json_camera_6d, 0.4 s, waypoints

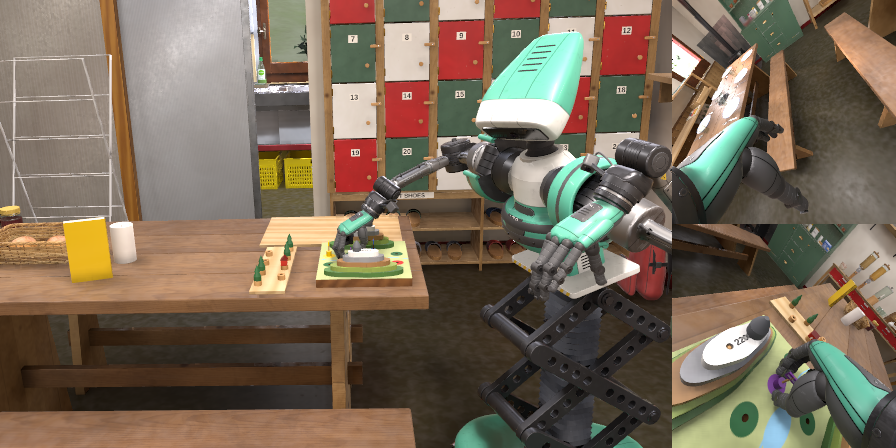R 44 97 1945, -2 96 29, -96 6 -27, 22, tips 15 28 124, 24 65 125, 6 66 125, -10 42 60, -22 40 55. L 366 94 1070, 4 96 29, 96 -11 25, 96, tips 15 12 123, 21 -106 124, 4 -106 125, -13 -107 122, -28 -104 102. Base. Camera 693, -3 -96 -29
{"right": {"position": [0.044, 0.097, 1.945], "rotation": [0.272, 0.287, -0.919, -0.962, 0.057, -0.267], "gripper": 0.022, "thumb": [0.015, 0.028, 0.124], "index": [0.024, 0.065, 0.125], "middle": [0.006, 0.066, 0.125], "ring": [-0.010, 0.042, 0.060], "little": [-0.022, 0.040, 0.055]}, "left": {"position": [0.366, 0.094, 1.070], "rotation": [-0.271, -0.268, 0.925, 0.962, -0.115, 0.249], "gripper": 0.096, "thumb": [0.015, 0.012, 0.123], "index": [0.021, -0.106, 0.124], "middle": [0.004, -0.106, 0.125], "ring": [-0.013, -0.107, 0.122], "little": [-0.028, -0.104, 0.102]}, "base": [0.000, 0.000, 0.000]}

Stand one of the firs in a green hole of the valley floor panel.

{"right": {"position": [0.039, 0.055, 1.935], "rotation": [0.272, 0.287, -0.919, -0.962, 0.056, -0.267], "gripper": 0.024, "thumb": [0.014, 0.028, 0.124], "index": [0.024, 0.065, 0.125], "middle": [0.006, 0.066, 0.125], "ring": [-0.010, 0.040, 0.065], "little": [-0.021, 0.039, 0.059]}, "left": {"position": [0.366, 0.094, 1.069], "rotation": [-0.271, -0.268, 0.925, 0.962, -0.115, 0.249], "gripper": 0.096, "thumb": [0.015, 0.012, 0.123], "index": [0.021, -0.106, 0.124], "middle": [0.004, -0.106, 0.125], "ring": [-0.013, -0.107, 0.122], "little": [-0.028, -0.104, 0.102]}, "base": [0.000, 0.000, 0.000]}
